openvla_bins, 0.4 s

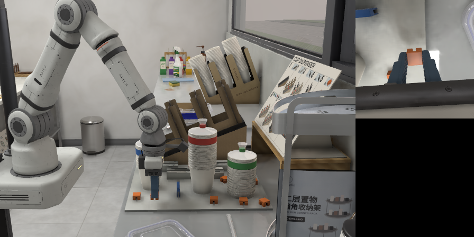R -67 217 1165, 1 96 26, 0 26 -96, 23. Camera 573, -1 -96 -26

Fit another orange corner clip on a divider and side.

127 57 110 128 128 128 1
